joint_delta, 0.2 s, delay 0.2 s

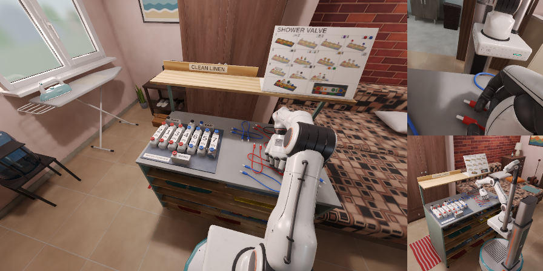R joints 9 47 71 -56 129 154, 552 -161 875, -14 -34 -93, -93 37 1, 11, tips 24 44 154, 25 90 156, 9 62 105, -14 57 94, -30 56 84. Torso joints 470. Base. Head 14 43. Camera 23 175 1541, 71 17 -69, 23 -97 0

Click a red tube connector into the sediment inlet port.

R497488503477516496508t500492500i499508500m500500501r500500500l500500500 B500500500
